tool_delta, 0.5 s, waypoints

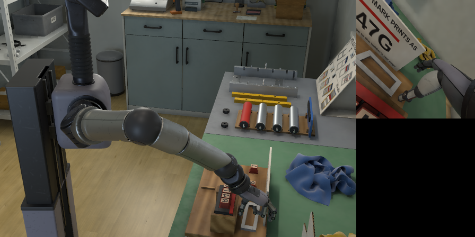R 230 864 1059, 1 100 7, 98 0 -21, 73, tips 13 -4 105, 20 82 105, 5 82 106, -8 34 55. Base. Camera 951, 0 46 89, 100 0 0

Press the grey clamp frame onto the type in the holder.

R505498531500500500499t500500500i500500500m500500500r500500499 B500500500
